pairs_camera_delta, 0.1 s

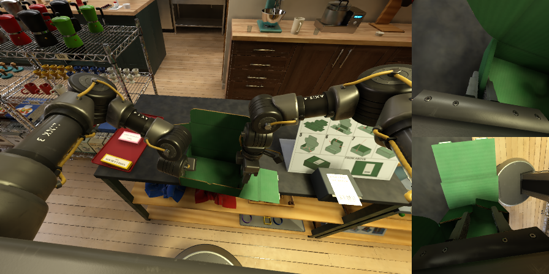R 149 142 631, -1 71 70, -10 70 -71, 49. L -84 113 704, 8 17 98, 99 9 -9, 10. Base. Camera 655, 0 -64 -76

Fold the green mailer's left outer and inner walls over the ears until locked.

R: position x=+0 y=+5 z=+5 rotation rx=-0.2 ry=+0.0 rz=+0.3 grip=+1 | L: position x=+2 y=+0 z=+3 rotation rx=-1.0 ry=-2.0 rz=-0.4 grip=-5 | base forward=+0 left=+0 turn_left=+0.0
